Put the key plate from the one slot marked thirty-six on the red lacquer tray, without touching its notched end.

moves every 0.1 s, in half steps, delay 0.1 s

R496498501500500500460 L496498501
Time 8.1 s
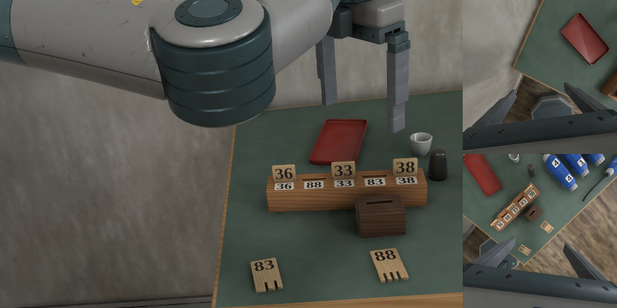C529 R533596443500600500552500415128e486542373 L484620575500600500552500415128e405571601

R490500508503496497460
R479506518505490490460
R467514532511480483472
R457522544515474477500
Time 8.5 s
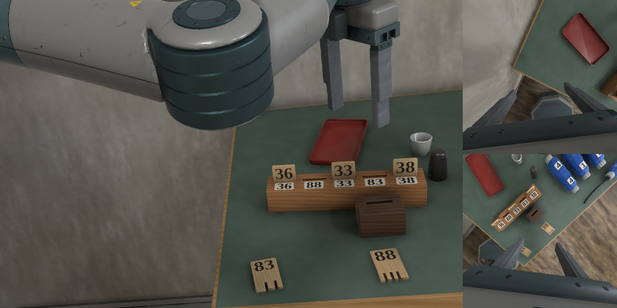C529 R531598445504600503556500417064e485542371 L484620576500600500552500415128e405571601

R449528553521468475500
R448534556522466474500 L497498499
R446536556523466476500
R447538558526466478500
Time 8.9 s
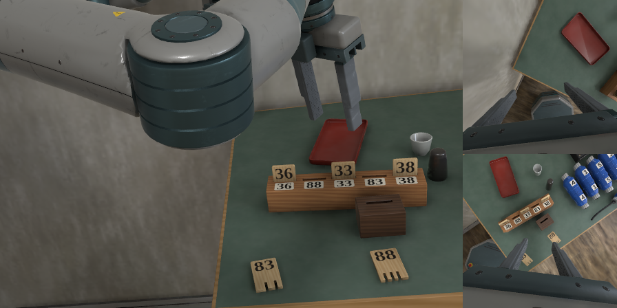C529 R524603453516598514569499428064e481543366 L484620575500600500552500415128e405571601

R447542558526466479500 L498498501
R450544559529466481500
R450546559529466481500
R452548559532466482500
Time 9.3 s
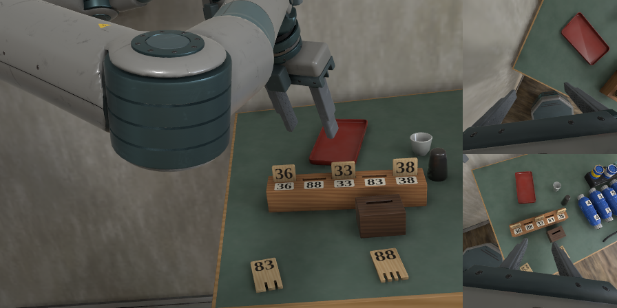C529 R516610463523592533582500443064e476545360 L484620575500600500552500415128e405571601

R454552560532466484500
R456556559533466485500
R459560560531466486500
R463566561532466488500
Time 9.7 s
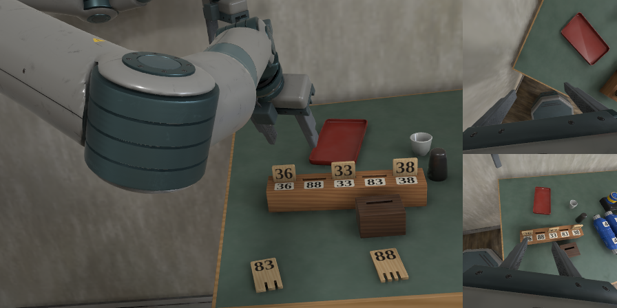C529 R508620473523582553592500461064e472548356 L484620575500600500552500415128e405571601

R471562554528470489500
R479552542523476493500e510520515
R487540533519482495500e523494521
R491534527516486496500e535478530
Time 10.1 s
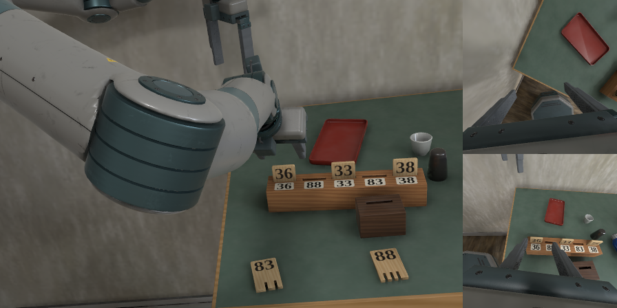C529 R504631482516570570598500478064e473553358 L484620575500600500552500415128e405571601

R494534524514488497500e539474535
R495534521510490498500e537480537
R497524514e528486528
R498512505504496499500e515496518
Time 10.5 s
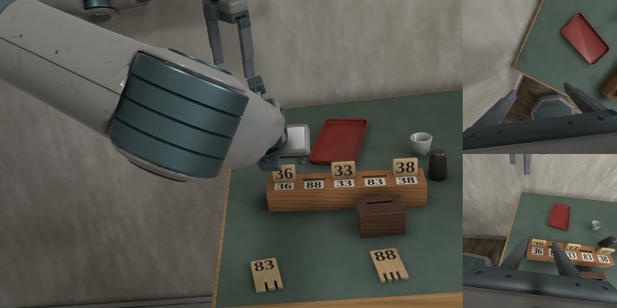C529 R503636486512565575599500484064e478550364 L485620575500600500552500415128e405571601

R496502501e507498508
hold
hold
hold
R497512510
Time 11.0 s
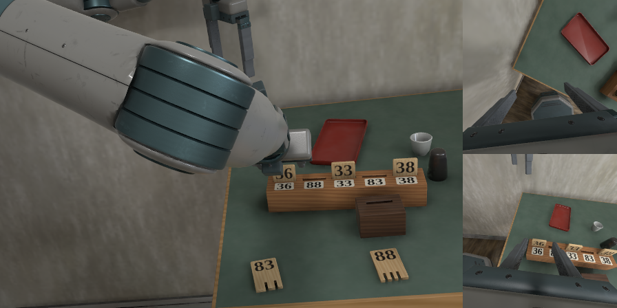C529 R503637486512564576599500485064e479549364 L484620575500600500552500415128e405571601

R497526516e516516526
R498540522e520526535
R499544526500500500492e520528537
R500542522
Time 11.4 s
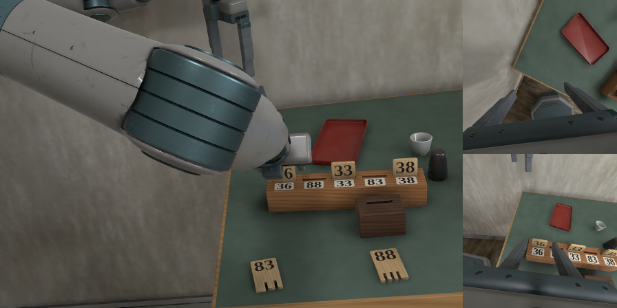C529 R504640488511564576599500485064e480551367 L484620575500600500552500415128e405571601

R498530518
R498518511
R498510505
R499504503
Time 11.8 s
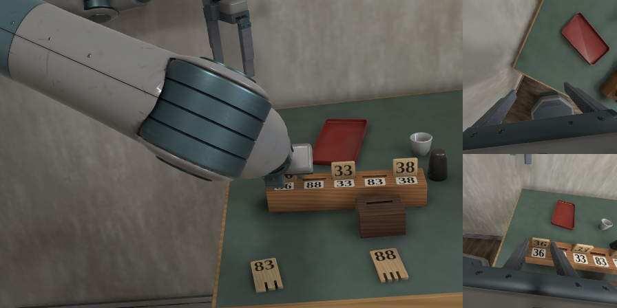C529 R504647491511564576599500485056e482556371 L485620575500600500552500415128e405571601

hold
hold
hold
R496498501499500498477
hold
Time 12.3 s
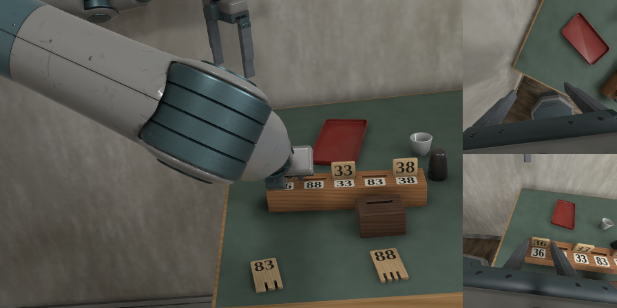C529 R504648492511564576599500485056e482557371 L484620575500600500552500415128e405571601

hold
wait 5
R494496502
hold
hold
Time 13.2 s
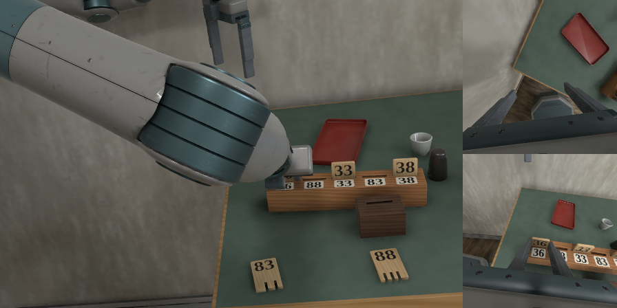C529 R504647492512564576599500485044e481557371 L484620575500600500552500415128e405571601

hold
hold
R496480501
R496460501
R496432501e515444499
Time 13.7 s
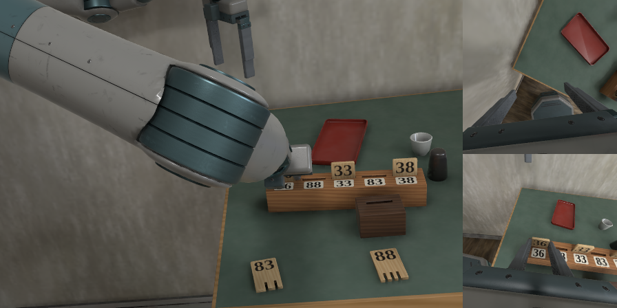C529 R504647492512564576599500485044e481557371 L485620575500600500552500415128e405571601

R494420502498502501500e512438493
R498424507494510502500e507460495
R503440514489520504500e503492501
R510456522483534506500e507522519
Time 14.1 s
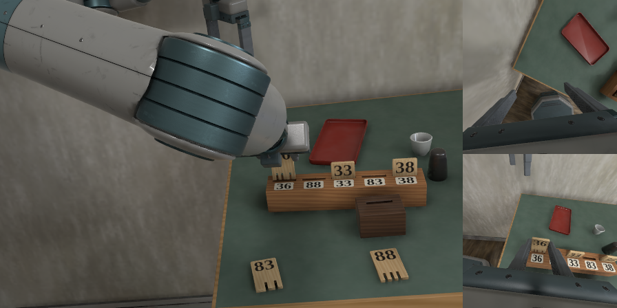C529 R504634492514566574598500482044e482549369 L484620575500600500552500415128e405571601

R515468529477548507500
R519476533472558511500
R520480537471566513500
R521484539471568515500
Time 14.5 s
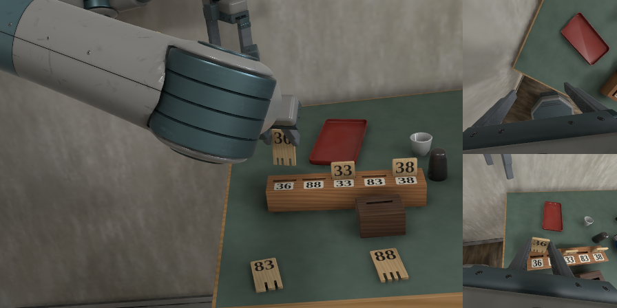C529 R506629496526575561592501460044e485553374 L484620575500600500552500415128e405571601

R518488538473568519500
R518492538474568522500
R519496540476568526500
R520498542478568527500
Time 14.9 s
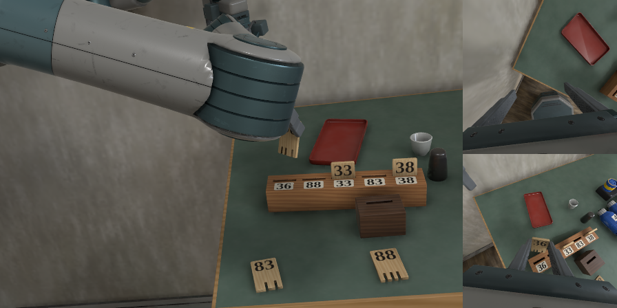C529 R511627503536587533565501424044e495559400 L485620575500600500552500415128e406571601

R521500544479568529500
R521500545484568532500
R522502547489568532500e515494620
R525504548493568533500e509492610
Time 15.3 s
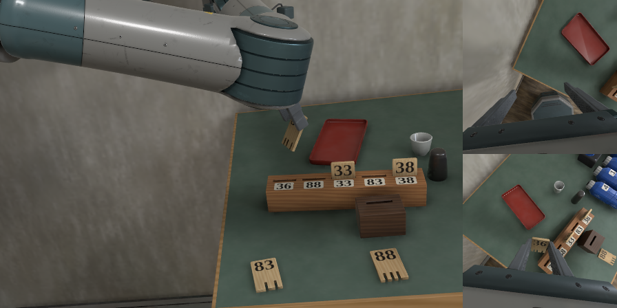C529 R515628511528596509530500405044e499559422 L484620576500600500552500415128e405571601

R525508548496568534500
R526508548500568534500
R528512547504568533500
R528514547507568531500
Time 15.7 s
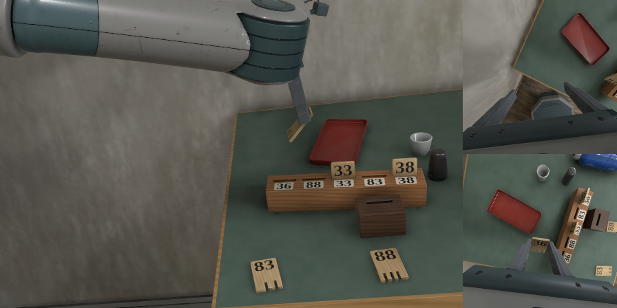C529 R520630519509600499490499401044e500559437 L484620576500600500552500415128e405571601

R530516546511568530500
R530516546515566529500
R531518544517566528500
R531520542521568526500
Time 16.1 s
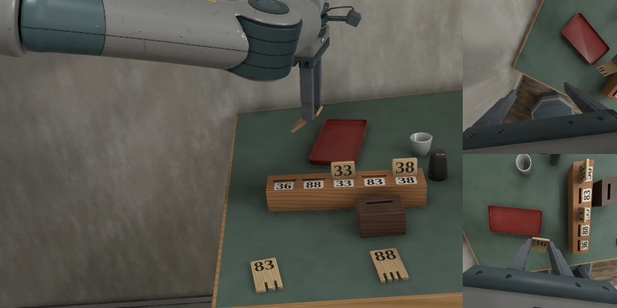C529 R524632526492600503456499410044e498562444 L484620576500600500552500415128e405571601

R530522540522568526500
R529524536526568522500
R528524534527568520500
R526528531530568517500
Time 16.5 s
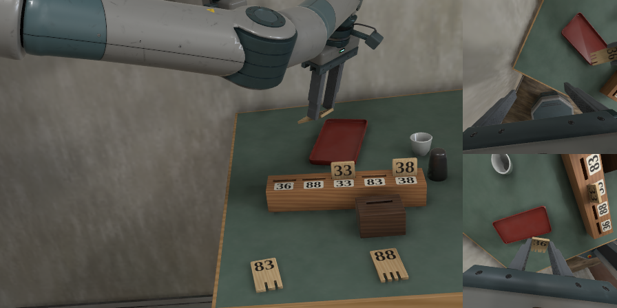C529 R530637534481595523421499438044e496568446 L484620576500600500552500415128e405571601

R526528529533568513500
R524534525534568511500
R524536523535566508500
R520542520532562505500
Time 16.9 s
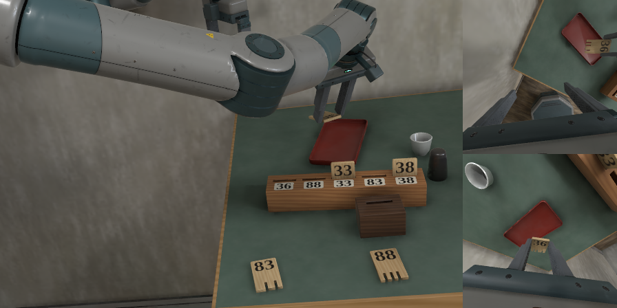C529 R535643539487587547403499474044e493577437 L484620576500600500552500415128e405571601

R517544517529554502500
R509546514522540500500
R505542509515528499500
R501530504
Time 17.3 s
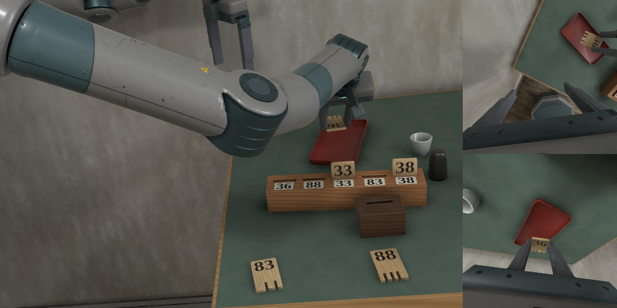C529 R538650542500580560400499501044e489585432 L484620575500600500552500415128e405571601

hold
R498502501501502497500
R497498499
hold
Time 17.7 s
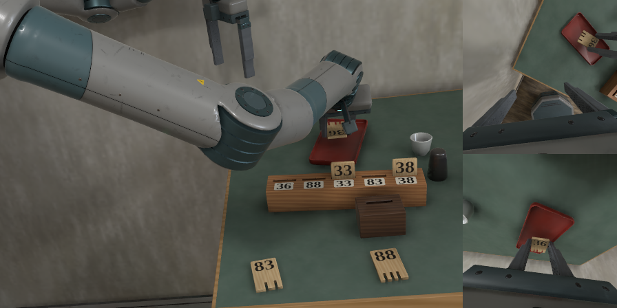C529 R539654542505578563400500508044e487588431 L484620576500600500552500415128e405571601

hold
hold
R497510499
R499524496
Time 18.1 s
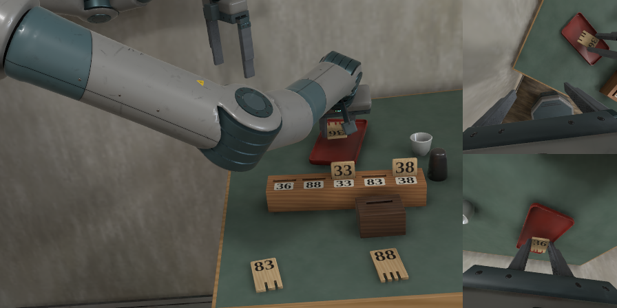C529 R539654542505578563400500508044e487588430 L484620575500600500552500415128e405571601

R497532497
R497530497
R497522499502500499500
R497514499
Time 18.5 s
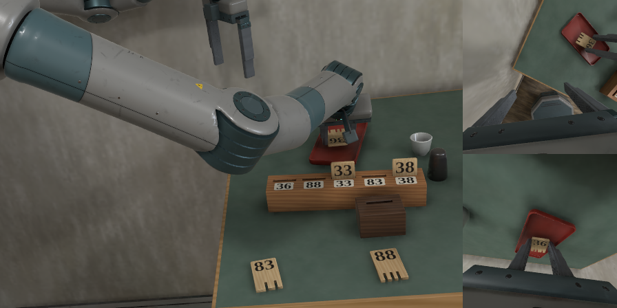C529 R539659542505577563400500508044e485589431 L484620576500600500552500415128e405571601

hold
R498498501500500500500
hold
R498496501
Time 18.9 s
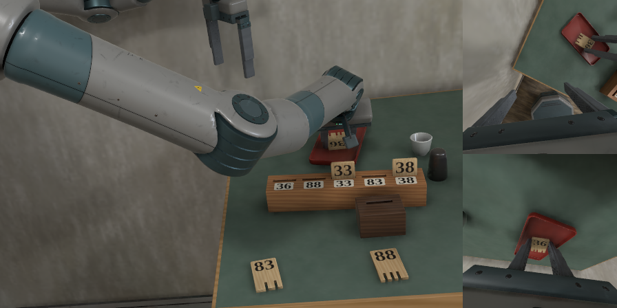C529 R539661542505577563400500508044e485590432 L484620576500600500552500415128e405571601

hold
hold
R497498499500500500513
hold
hold
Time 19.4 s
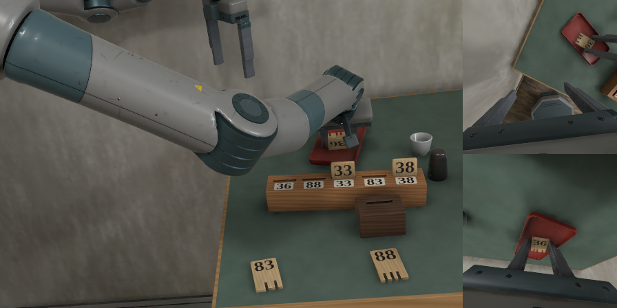C529 R539661542505577563400500508057e485590432 L484620576500600500552500415128e405571601

hold
R496488500
R496470500
R498444494
R496414484
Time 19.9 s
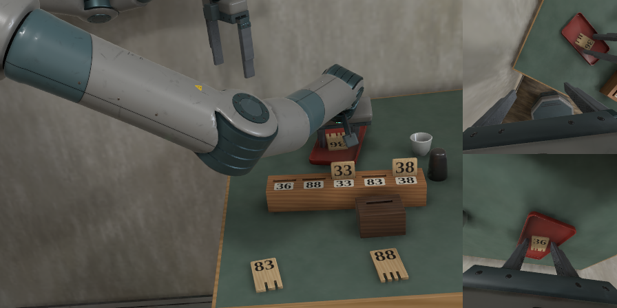C529 R539659542505577563400500508057e485590431 L484620576500600500552500415128e405571601

R495396470500500500540
R493388460500500500540
R495398457500500500540
R494420462500498500531e511474460
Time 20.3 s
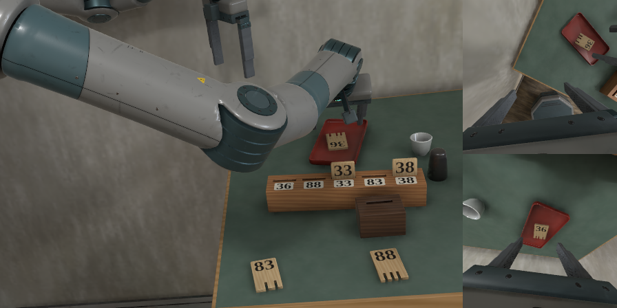C529 R538644538505577563400500508097e489584423 L484620576500600500552500415128e405571601

R494448472
R496472484
R496488495
hold
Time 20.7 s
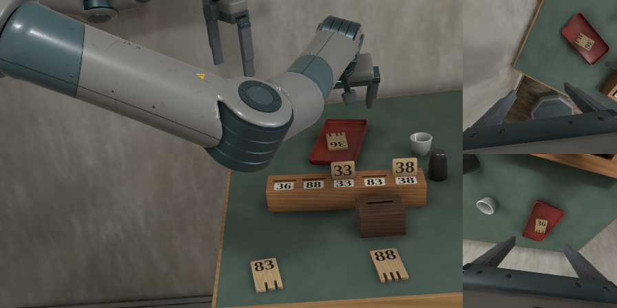C529 R538633532505577563400500508128e490580416 L484620575500600500552500415128e405571601

hold
hold
hold
hold
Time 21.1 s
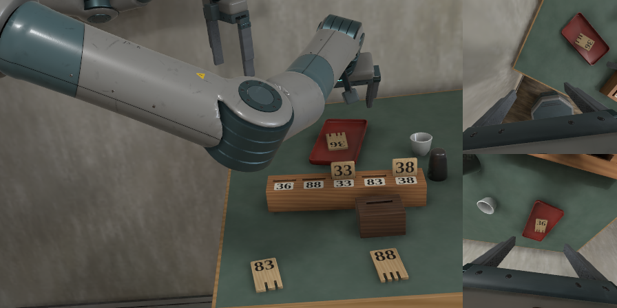C529 R538633532505577563400500508128e490580416 L484620575500600500552500415128e405571601

hold
hold
hold
hold
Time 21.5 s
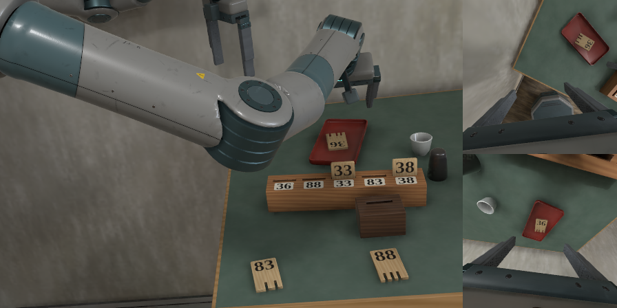C529 R538633532505577563400500508128e490580416 L484620575500600500552500415128e405571601

done
